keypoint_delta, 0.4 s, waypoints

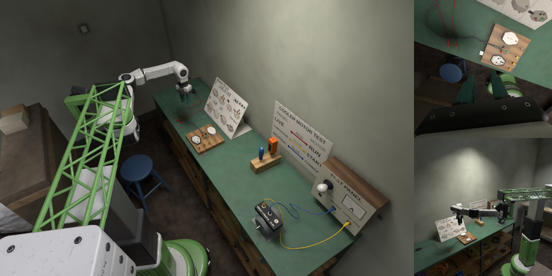R -248 1019 1342, -2 100 -4, 87 0 -49, 35. Base. Camera 1336, -7 72 69, 99 10 0

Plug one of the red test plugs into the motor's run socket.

R500500500 B554498553
